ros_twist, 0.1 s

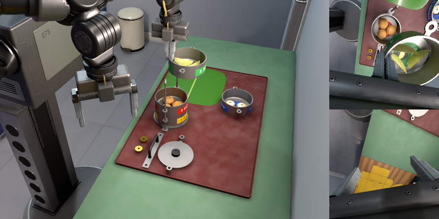R 440 -241 361, 0 0 -100, 76 65 0, 110. L 427 164 299, 0 -1 -100, 99 14 0, 3. Base. Camera 789 -718 867, -30 70 -64, 92 40 1

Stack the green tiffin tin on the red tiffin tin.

right_twist: {linear: {x: 0.000, y: 0.000, z: 0.000}, angular: {x: 0.00, y: 0.00, z: 0.00}}
right_gripper: {position: 0.110}
left_twist: {linear: {x: -0.165, y: 0.045, z: -0.037}, angular: {x: 0.03, y: -0.02, z: -0.10}}
left_gripper: {position: 0.000}
cmd_vel: {linear: {x: 0.000, y: 0.000}, angular: {z: 0.00}}
